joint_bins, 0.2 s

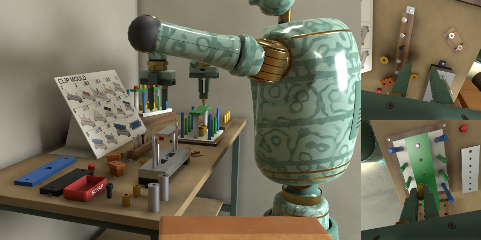R joints 95 37 -75 118 139 -130 27, 423 -138 993, -1 -2 -100, 98 18 -1, 11. L joints 116 39 -101 111 132 -102 21, 461 157 991, 1 0 -100, -99 -17 -1, 34. Torso joints 277. Base. Camera -177 1209 1198, 45 -87 -20, -88 -47 1

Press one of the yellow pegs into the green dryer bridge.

131 107 122 117 123 133 135 0 128 128 128 128 128 128 128 79 128 128 128 128
